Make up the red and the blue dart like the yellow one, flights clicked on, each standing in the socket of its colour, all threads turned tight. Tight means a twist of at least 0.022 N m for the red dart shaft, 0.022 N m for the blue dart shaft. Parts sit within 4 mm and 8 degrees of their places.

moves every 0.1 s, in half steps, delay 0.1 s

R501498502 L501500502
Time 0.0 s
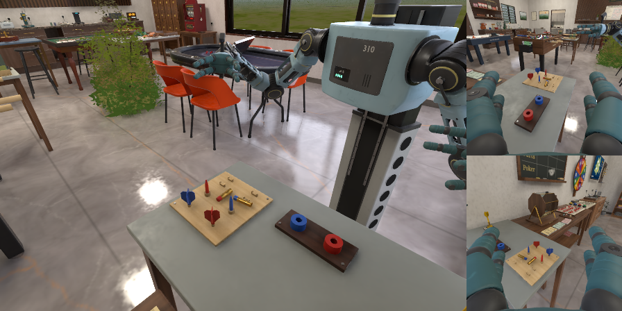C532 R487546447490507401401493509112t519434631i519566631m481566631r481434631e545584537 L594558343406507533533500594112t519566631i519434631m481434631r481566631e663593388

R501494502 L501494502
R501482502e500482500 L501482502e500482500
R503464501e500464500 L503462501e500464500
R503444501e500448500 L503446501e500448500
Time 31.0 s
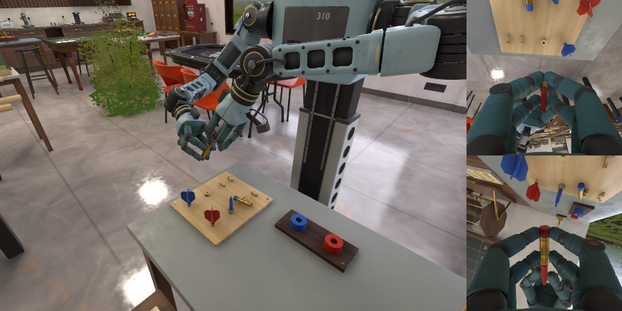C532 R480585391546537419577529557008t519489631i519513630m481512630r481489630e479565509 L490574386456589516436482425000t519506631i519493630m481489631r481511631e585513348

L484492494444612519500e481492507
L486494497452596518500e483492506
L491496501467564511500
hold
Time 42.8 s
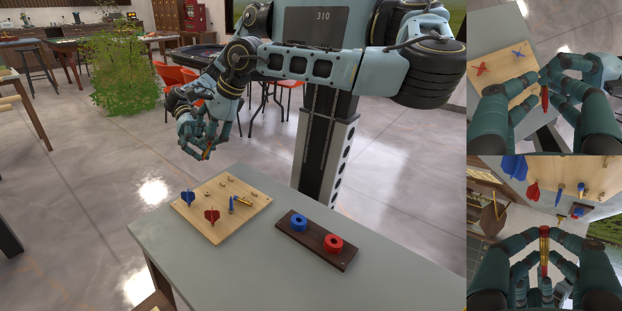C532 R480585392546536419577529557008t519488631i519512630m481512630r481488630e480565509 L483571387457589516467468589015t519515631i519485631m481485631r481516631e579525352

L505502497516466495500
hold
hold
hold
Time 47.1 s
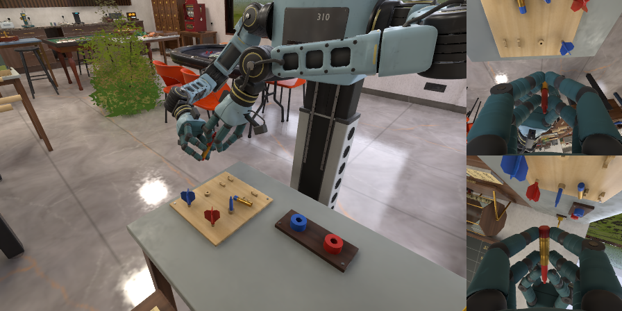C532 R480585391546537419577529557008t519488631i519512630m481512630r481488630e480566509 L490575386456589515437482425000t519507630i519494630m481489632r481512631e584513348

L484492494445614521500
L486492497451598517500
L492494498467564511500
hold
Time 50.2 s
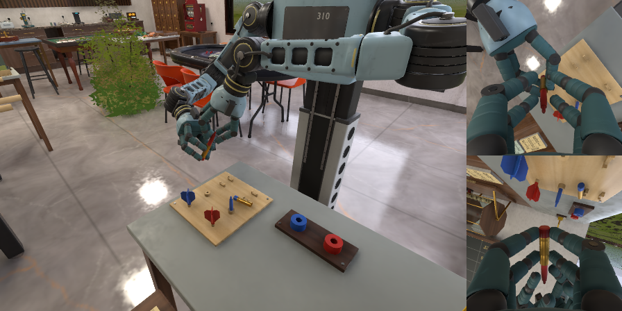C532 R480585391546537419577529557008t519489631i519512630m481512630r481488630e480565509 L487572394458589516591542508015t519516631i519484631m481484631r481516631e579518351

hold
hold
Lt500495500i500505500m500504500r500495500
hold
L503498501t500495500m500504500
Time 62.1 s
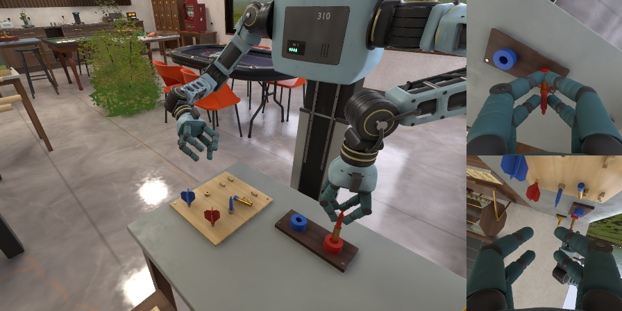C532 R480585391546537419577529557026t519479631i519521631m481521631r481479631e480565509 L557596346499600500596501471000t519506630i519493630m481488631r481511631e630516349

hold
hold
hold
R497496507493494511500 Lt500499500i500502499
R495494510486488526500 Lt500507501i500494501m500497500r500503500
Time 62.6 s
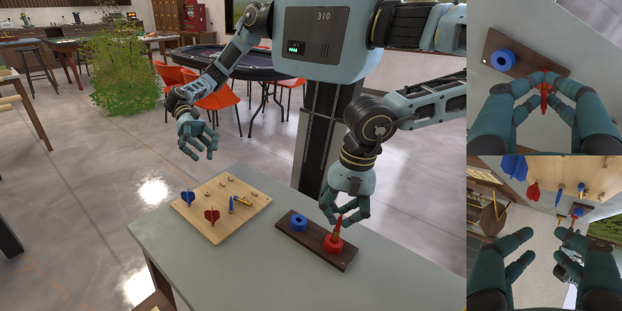C532 R480585391546537419577529557026t519479631i519521631m481521631r481479631e480566509 L557597345499600500596501471000t519506630i519493630m481488631r481511631e630516349

R491492520472478549500 Lt500523502i500478502m500482501r500518501
R487490525460468568500 L501496502t500532500i500468500m500472500r500528500
R484488531451462583500 L501488502t500527500i500472500m500475500r500526500
R483486532446458591500 L499474503t500515499
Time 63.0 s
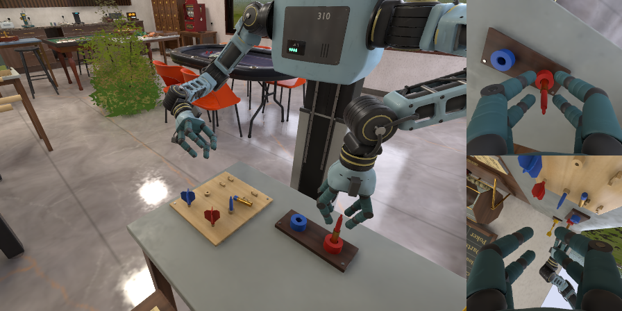C532 R479584394546537419561553559026t519479631i519521631m481521631r481479631e480565510 L557597345499600500596501471034t519526632i519476632m481475632r481525632e630516349

R483486532446458594500 L498456504498506501500i500492499
R483488530448458590500 L493442507497514502500
R486490526458466572500 L481448515492538503500
R490492518469476553500 L470464524488560503500
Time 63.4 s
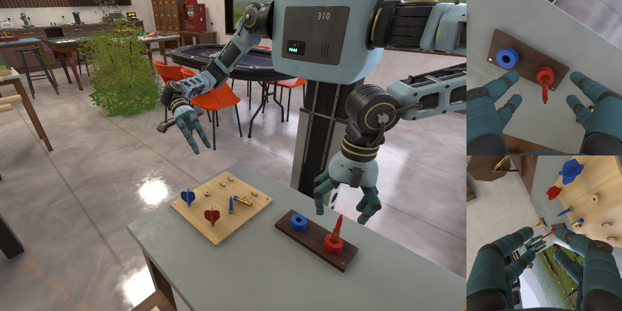C532 R476582399546537419508589545026t519479631i519521631m481521631r481479631e480564514 L556591346498600499595502469066t519541631i519460631m481460631r481541631e631514349

R496494512483486530500 L455484531483584503500
L449496535481598503500e457494485
R499498503498498504500 L446502539477606501500e448494485
L445504540474610500500e444494486
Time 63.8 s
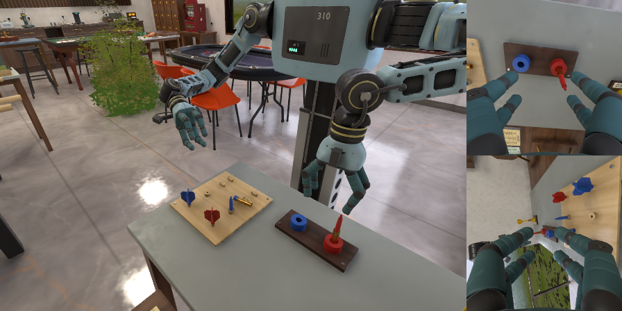C532 R474581401546537419483593532026t519479631i519521631m481521631r481479631e481564515 L551587349495600493578500438066t519541631i519459631m481460631r481541631e627513348

R501500502 L445506540472610497500e438494487
L445506540470608493500e433492488
L445506540469608491500
L445504540466606488500
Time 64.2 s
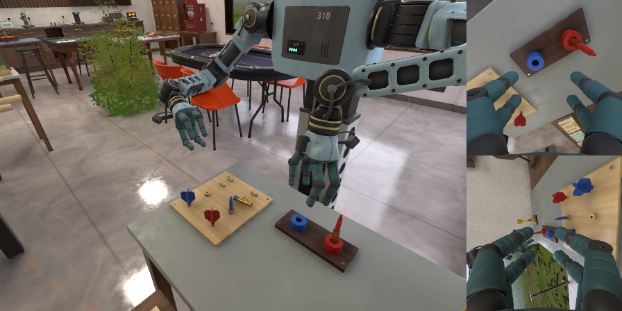C532 R474581401546537419482593532026t519479631i519521631m481521631r481479631e481564515 L540588356488598482518484403066t519541631i519459631m481459631r481541631e617512345

L445506540464606485500
L445504540463604483500
L445506540463604479500e413484505
L445506540462602477500e408476511
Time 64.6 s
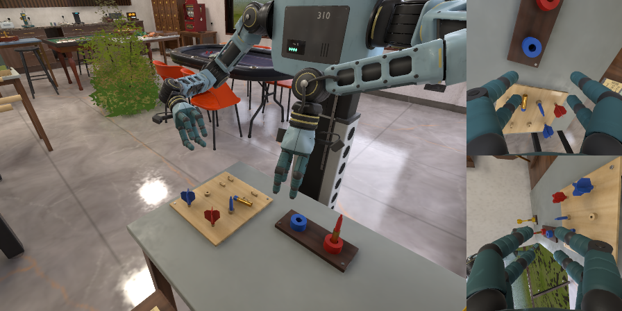C532 R474581401546537419482593532026t519479631i519521631m481521631r481479631e481564515 L530589362482594472457466416066t519541631i519459631m481459631r481541631e604511345

L445506540458600475500
L444504538457598473500
L445506540455598470500
L445506537454596468500
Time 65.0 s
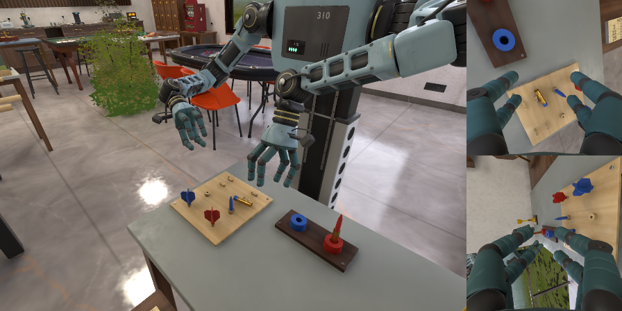C532 R474581401546537419482593532026t519479631i519521631m481521631r481479631e481564515 L522590368476590464418461458066t519541631i519459631m481459631r481541631e588507347

L446506539451594464500
L447508536453590463500
L455520533457580466500
L463532528465564470500
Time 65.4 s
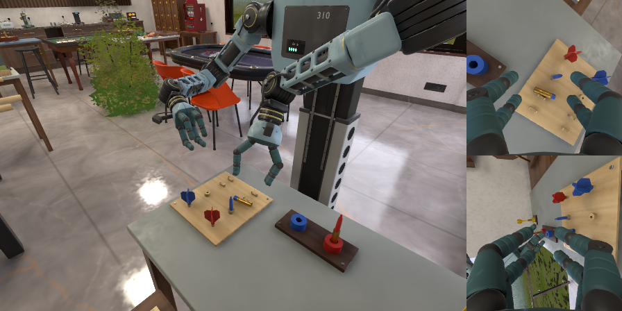C532 R474581401546537419482593532026t519479631i519521631m481521631r481479631e481564515 L512591374470584454405476519066t519541631i519459631m481459631r481541631e572503355

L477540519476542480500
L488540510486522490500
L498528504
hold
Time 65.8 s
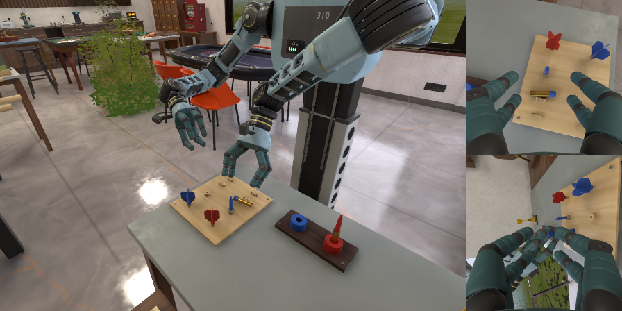C532 R474581401546537419482593532026t519479631i519521631m481521631r481479631e481564515 L505597378467579449416499554066t519541631i519459631m481459631r481541631e562505362

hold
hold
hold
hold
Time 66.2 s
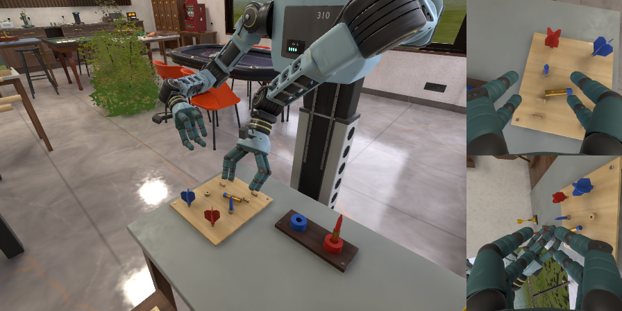C532 R474581401546537419482593532026t519479631i519521631m481521631r481479631e481564515 L505599378466579449417500555066t519541631i519459631m481459631r481541631e561506362

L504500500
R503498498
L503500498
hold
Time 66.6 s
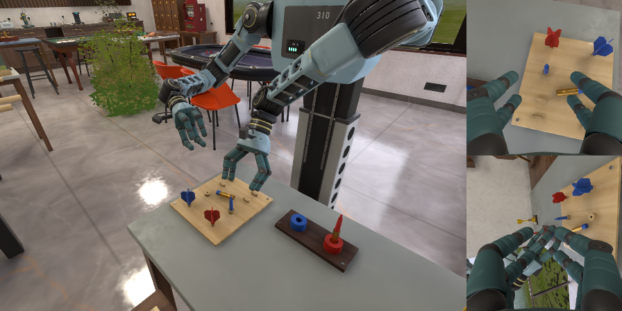C532 R474581401546537419482593532026t519479631i519521631m481521631r481479631e481564515 L505599378466579449417500555066t519541631i519459631m481459631r481541631e561506362

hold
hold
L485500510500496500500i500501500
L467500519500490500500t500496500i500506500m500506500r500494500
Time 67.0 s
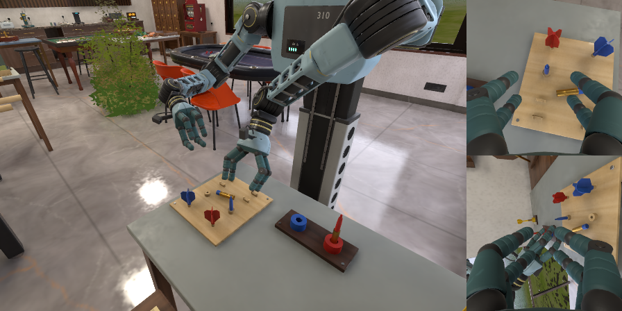C532 R474581401546537419482593532026t519479631i519521631m481521631r481479631e481564515 L505599378466579449417500555066t519541631i519459631m481459631r481541631e561506362

L444510528498484501500t500498500i500502500m500501500r500498500
L435520532498480501500t500496500i500507500m500506500r500494500
L445538525499484503500t500500499i500499500m500499500r500501500
L464552511501490502500
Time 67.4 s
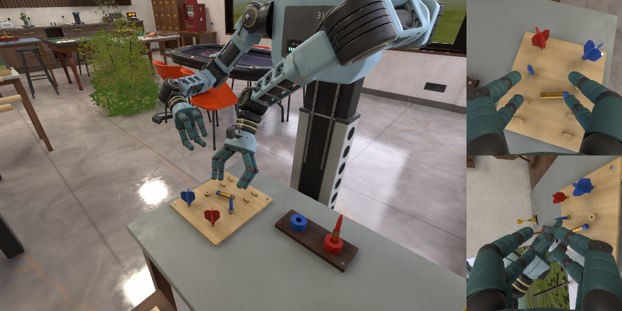C532 R474581401546537419482593532026t519479631i519521631m481521631r481479631e481564515 L497601382471579446413501548060t519539631i519463631m481462631r481538631e555511368

L485556498t500501500
L496550493
L500536496
L501522497
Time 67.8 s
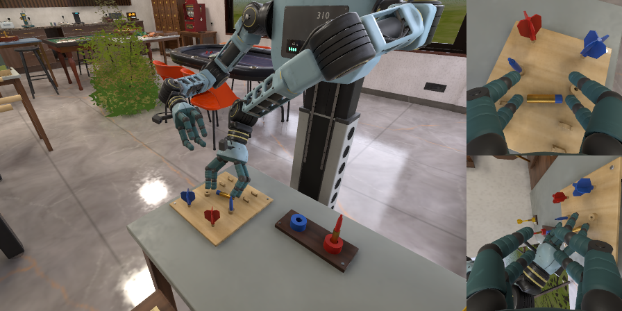C532 R474581401546537419482593532026t519479631i519521631m481521631r481479631e481564515 L492611382473579445410500544062t519539631i519462631m481462631r481539631e551518373

L501510497
hold
hold
hold
L503500501t500495500i500505500m500505500r500495500
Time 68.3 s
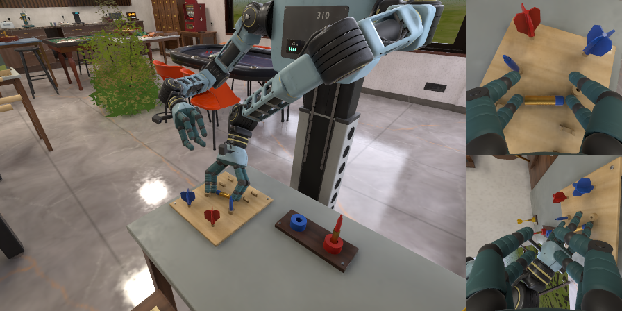C532 R474581401546537419482593532026t519479631i519521631m481521631r481479631e481564515 L492613382473579445411500545062t519539631i519461631m481461631r481539631e551521373

hold
Lt500495500i500505500
Lt500496500i500505500m500505500r500495500
Lt500499500i500502500m500502500r500498500
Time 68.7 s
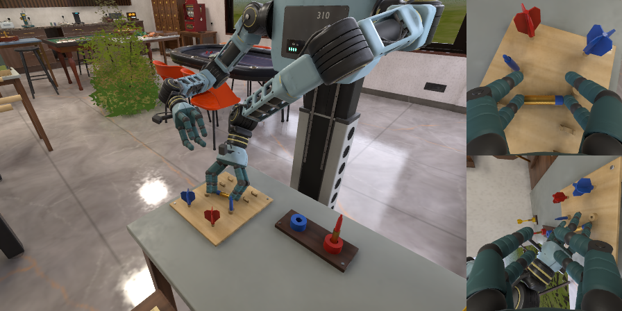C532 R474581401546537419482593532026t519479631i519521631m481521631r481479631e481564515 L492613382473579445411500545052t519534631i519466631m481464631r481535631e551521373

Lt500496499i500507499m500508499r500492499
Lt500493499i500512498m500514498r500486498
Lt500490498i500515497m500518496r500482496
L502496499t500501501i500497501m500503500r500497500
L502490499t500505501m500503500
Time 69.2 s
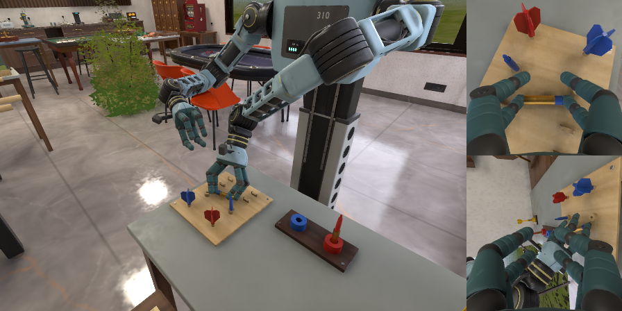C532 R474581401546537419482593532026t519479631i519521631m481521631r481479631e481564515 L492613382473579445411500545033t519526630i519477630m481466631r481533631e551521373

L502470499m500504500
L503446501r500496499
L503422501504498502500m500506499r500495499
L501408502509494504500r500494499
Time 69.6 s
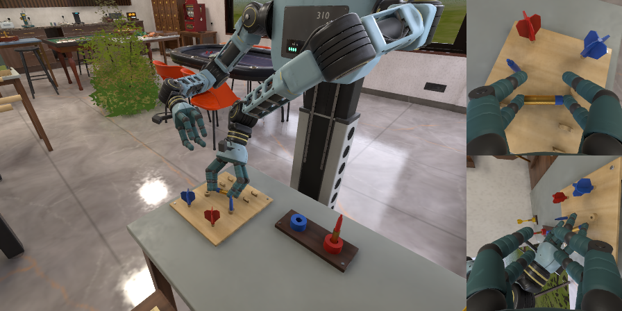C532 R474581401546537419482593532026t519479631i519521631m481521631r481479631e481564515 L492609382472579445411500545045t519531631i519470631m481466631r481534632e552518372

L496412500523484507500m500507499
L491430501540474510500r500493499
L485452502555464515500m500508500e545488455
Re502506496 L483466503562456515500m500508499r500492499e544502458
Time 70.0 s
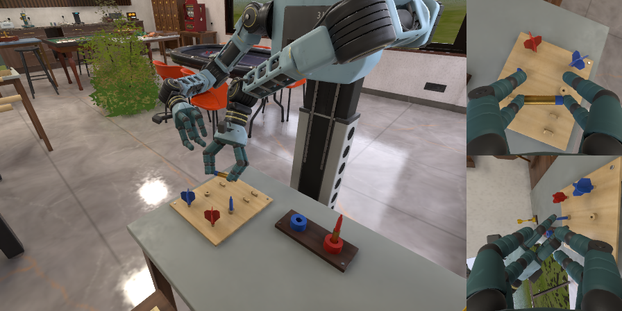C532 R474581401546536419482593532026t519479631i519521631m481521631r481479631e481564515 L492596383473582450408494540046t519531631i519470631m481466631r481534631e556510366

L483474503567450512500r500491499e542516462
Re501510497 L483478503568448507500m500509499e537524469
R506498498 L483478503568448502500r500490499
R511504491 L483480503567446498500m500510499
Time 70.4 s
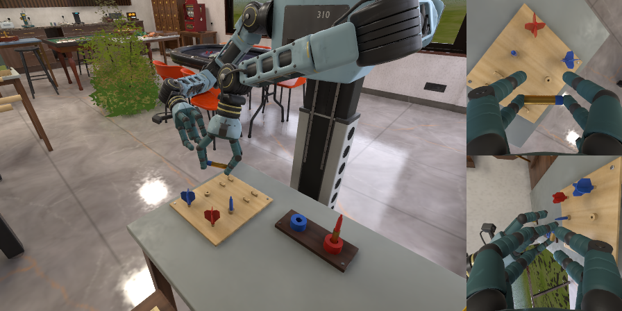C532 R474581401546537419482593532026t519479631i519521631m481521631r481479631e481564515 L489591384476594476403478510046t519531631i519470631m481467631r481534631e564511360

R514504484 L482478502565446494500r500489499
R516506480 L482480502562448489500
R514506484 L485484502554456487500m500511498r500489498
L490488504542466488500r500488498
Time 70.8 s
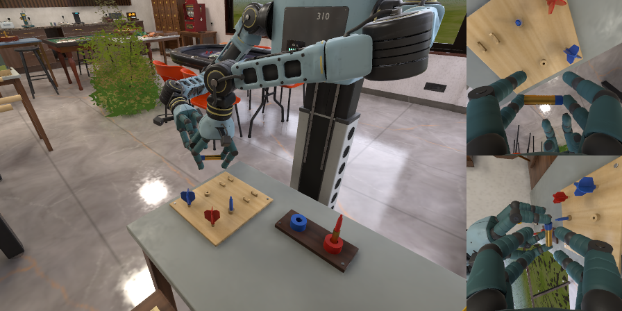C532 R476582399546537419482593532026t519479631i519521631m481521631r481479631e481565513 L485587385482598510407486467046t519531631i519469631m481466632r481533631e567517357

L495492503526478493500m500512498
hold
Lm500513498r500487498
hold
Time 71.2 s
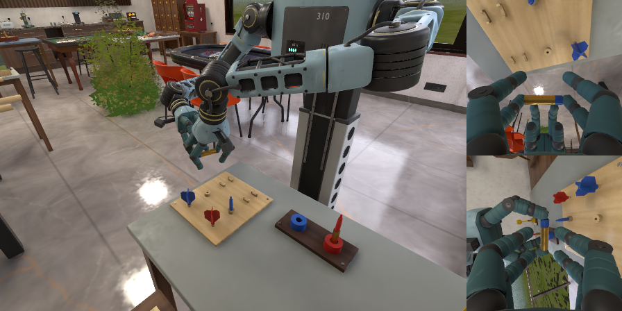C532 R476582398546537419482593532026t519479631i519521631m481521631r481479631e481566513 L483585386484595526413499451046t519531631i519469631m481467631r481533631e567520358

Lm500514498r500486498
Lm500514497r500486497
hold
R505500497 Lm500515497r500485497
R509504492500502500500
R514508481500504500500 Lm500515497r500484497
R518510477501504497500 Lm500516497
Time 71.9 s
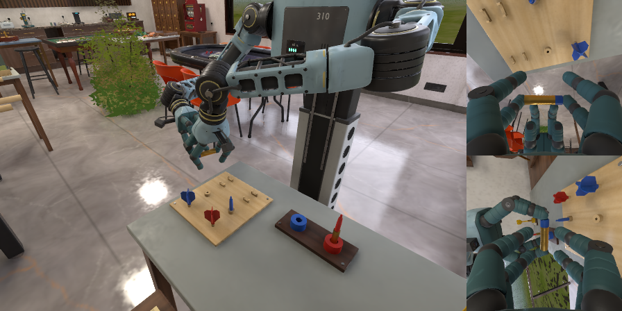C532 R477583397546537419482593532026t519479631i519521631m481521631r481479631e482566512 L483585386484595527413499451046t519531631i519469631m481467631r481533631e567520358

R519510474501504497500
R517510475 Lr500483496
R513508483 Lm500517497
R511504488 Lr500482496
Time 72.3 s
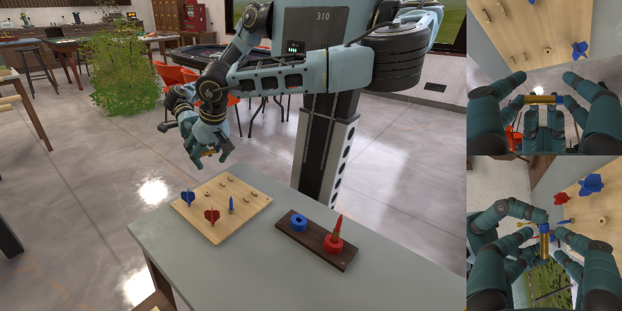C532 R479584394545536418484593532026t519479631i519521631m481521631r481479631e483567509 L483585386484595527413499451046t519531631i519469631m481467631r481533631e567520358

R506502494 Lm500517496
Lm500518496r500482496
Lr500481496
hold
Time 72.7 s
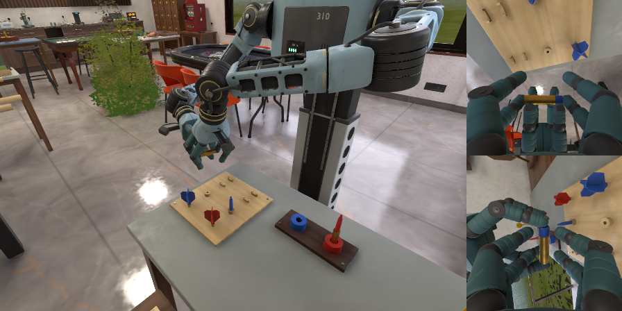C532 R480585391545536418484593533026t519479631i519521631m481521631r481479631e483568508 L483585386484595527413499451046t519531631i519469631m481467631r481533631e567520358

Lm500519496
Lr500480496
Rt500505500i500496500m500496500r500505500
Lm500520496
Rt500505500i500495500m500496500r500505500 Lr500479495
Rt500505500i500495500m500496500r500505500 Lm500520495
Rt500505500i500496500m500496500r500505500
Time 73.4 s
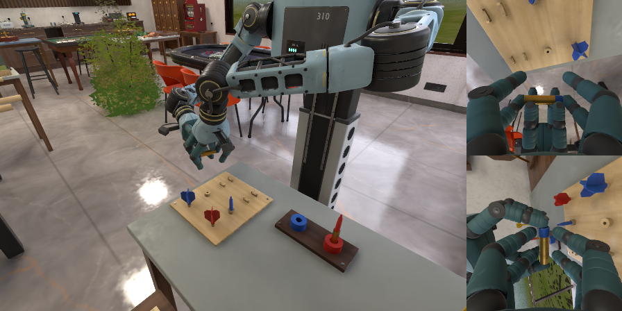C532 R480585391545536418484593533018t519483631i519517631m481518631r481484631e483568508 L483585386484595527413499451046t519531631i519469631m481467631r481533631e567520358

Rt500505500i500495500m500496500r500505500 Lm500521495r500478495
Rt500501500i500495500m500496500r500501500
Rt500502499i500499500m500499500r500502499
Rt500508496i500490495m500490496r500512495 Lm500522495r500477495
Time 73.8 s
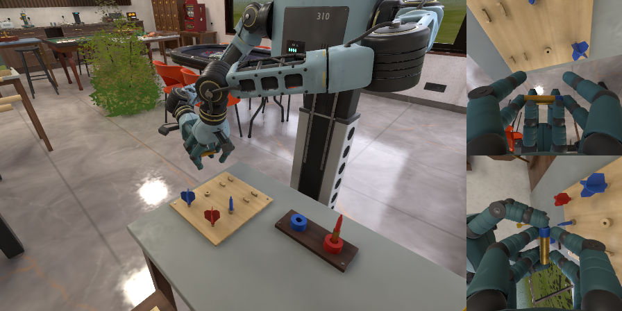C532 R480585391545536418484593533011t519487632i519514631m481515631r481487632e483568508 L483586386484595527413499451046t519531631i519469631m481467631r481533631e567520358

Rt500515494i500481491m500482492r500521490
Rt500518491i500475486m500476487r500526486 Lr500477494
Rt500517492 Lr500476494
Lm500523495
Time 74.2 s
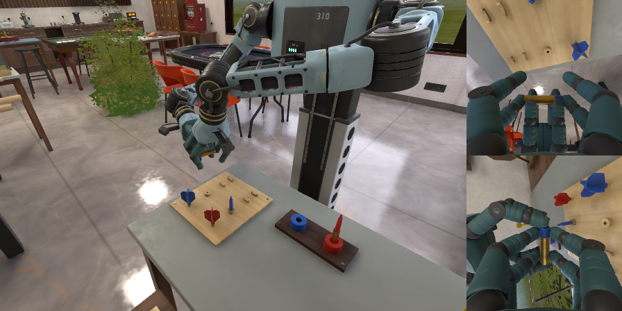C532 R480585391545536418484593533008t519489631i519513631m481513630r481488631e483568508 L483586386484595527413499451046t519531631i519469631m481467631r481533631e567520358

Ri500476487
Lm500523494
Lm500524494r500475494
hold
Lr500475493
Lt500506500i500493500m500518496r500481495
Lt500508500i500491500m500516497r500483496
Lm500515497r500484496
Li500496500m500514497r500485497
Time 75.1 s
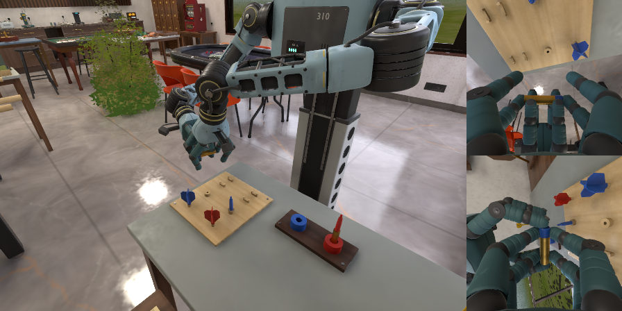C532 R480585391545536418484593533008t519489631i519513631m481513630r481489631e483568508 L483586386484595527413499451055t519536631i519465631m481467631r481533631e567520358

Lm500513497r500486497
Lm500511497r500487497
Lm500510498r500488497
Lm500510498r500490498
L503496498m500509499r500491498
L508492490m500508499r500492498
L515486479m500507499r500493499
L526478462501492497500m500506499r500494499
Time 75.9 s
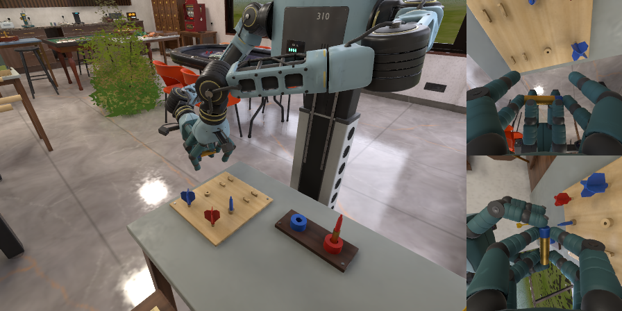C532 R480585391545536418484593533008t519489631i519513631m481513630r481488631e483568508 L483585386484595527413500451062t519539631i519461631m481466631r481534631e567520358

L533474451501482494500m500505499r500495499e529480479
L534480457502456485500m500496500r500501500
L530490469502430477500m500491501r500508501
L525502484502406470500m500491501r500510501
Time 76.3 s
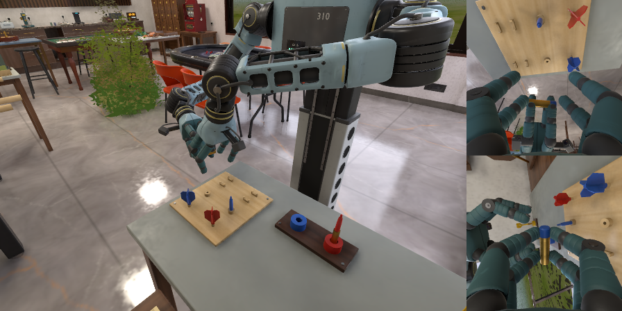C532 R480585391545536418484593533008t519489630i519513631m481513630r481489631e483568508 L488582378485596525422504438062t519539631i519461631m481469630r481529630e572517354

L522508491501392468500e496482500
L521512496501384468500e497482502
R503498501502500499500 L521512496500382469500e495482503
R503498501505504490500 L521512496499380472500m500499500e492486503
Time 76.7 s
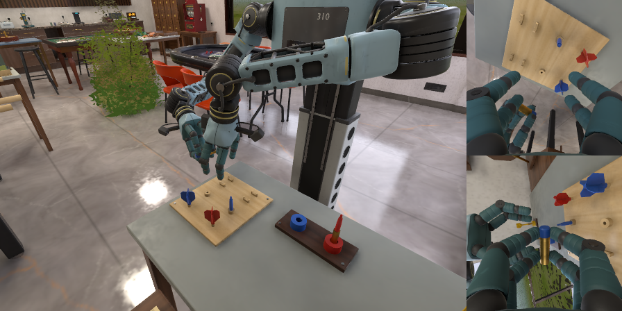C532 R480585391545536418484593533008t519489630i519513631m481513630r481489631e483568508 L492583376489598518474514404062t519539631i519461631m481462631r481538631e572514354

R503498501514510477500e501500497 L521512496497380476500e492486505
R501498502527522452500e499500498 L521512496495380477500e492484505
R501498502540530432500e498500497 L521512496494380480500e492486505
R501498502546536416500 L521512496492380484500e490486506
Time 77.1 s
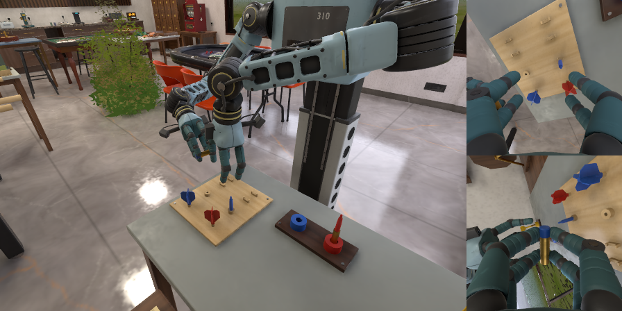C532 R480585391545536418497592539008t519489630i519513631m481513630r481489631e483568508 L495585375494599510536512408062t519539631i519461631m481461631r481538631e572512354

R501498502551540409500 L519514497491382486500e490492506
R501498502551540409500 L519528497491396489500e490502506
R501498502551538413500e494498499 L515542498492416491500e486512509
R501498502541530429500e490492499 L511552498494444494500e486520509
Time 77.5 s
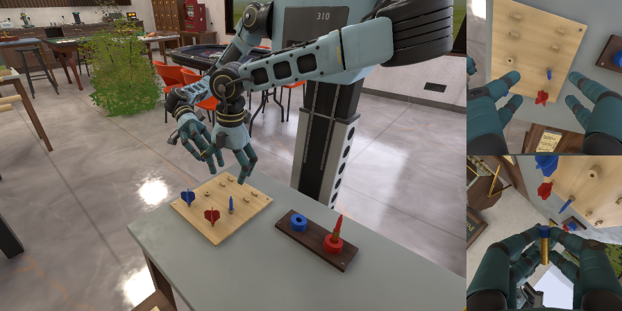C532 R480585391545536419556560558008t519489630i519513631m481513630r481489631e482568508 L498589374499600502590502457062t519539631i519461631m481461631r481538631e570510355

R503498501529522449500 L507550500e485520507
R503498501517512470500 L506534501500488500500e495516503
hold
hold
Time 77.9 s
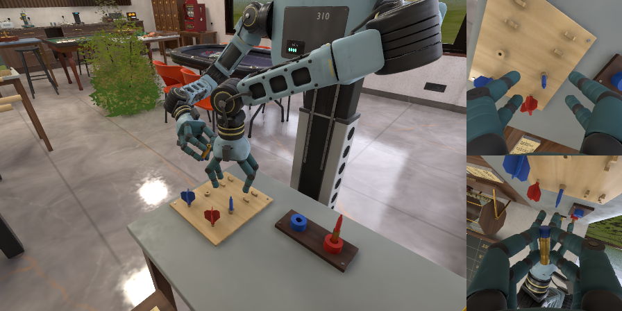C532 R480585391546536419576531557008t519489630i519513631m481513630r481489631e481566508 L499597374500600500597500474062t519539631i519461631m481461631r481538631e568513356

L503500501
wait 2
L503500501t500488500i500512500m500512500r500488500
L503504501
L501508502t500488500i500512500m500512500r500488500
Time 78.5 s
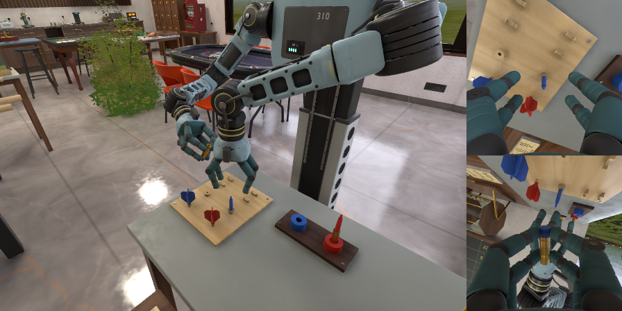C532 R480585391546536419577530557008t519489630i519513631m481513630r481489631e481566508 L499597374500600500597500474061t519539631i519462631m481462631r481538631e568513356

Rt500515493i500475486m500476487r500524487 L501512502t500488500i500513499m500512500r500488500
L501514502t500494500i500506499m500506500r500494500
L501516502t500496499i500508498m500507499r500494499
L501516502498500501500t500496500i500505500m500505500r500496500
